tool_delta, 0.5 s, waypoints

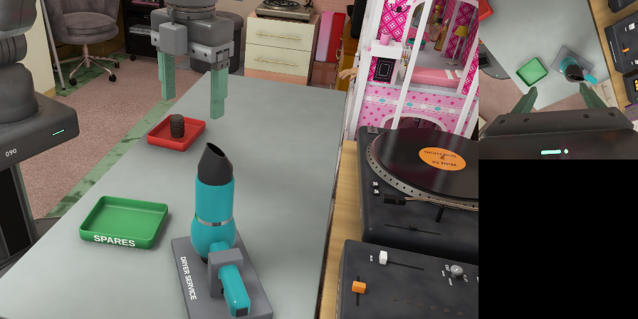R -55 257 578, 1 100 -1, 79 -1 -61, 85. Camera 1356, 3 52 85, 100 -5 0

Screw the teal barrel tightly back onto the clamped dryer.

R500487496500500500500
